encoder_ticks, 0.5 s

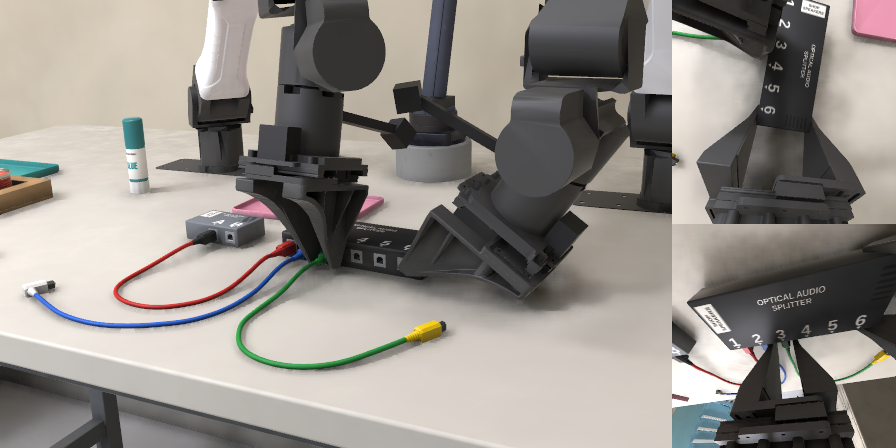R joints 46 47 61 65 100 51, 383 42 16, 21 -3 -98, 10 100 -1, 20. L joints 8 18 123 38 55 94, 348 125 17, -6 -57 -82, -100 9 1, 60. Camera 991 379 256, -84 -45 -29, -46 89 -4
2573,2587,2736,2785,3186,2628,20,2138,2249,3446,2479,2676,3112,60

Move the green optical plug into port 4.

2573,2581,2747,2773,3185,2632,0,2138,2249,3446,2479,2676,3112,49
